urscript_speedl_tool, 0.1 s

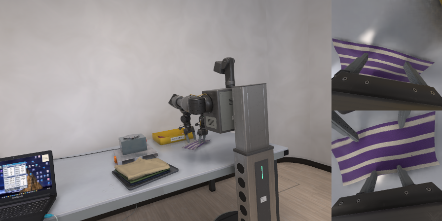R 270 511 1690, -16 97 15, 67 0 74, 56. L 191 511 1763, 18 97 -15, 65 0 76, 100. Base. Camera 545, -1 12 99, 99 11 0

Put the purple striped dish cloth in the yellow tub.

speedl(in_tool([-0.012, -0.002, 0.040, -0.01, 0.00, 0.06]), a=5) # right
rq_move(126) # right
speedl(in_tool([-0.006, 0.002, 0.044, 0.00, 0.00, 0.00]), a=5) # left
rq_move(23) # left
set_base([0.000, 0.000, 0.00])
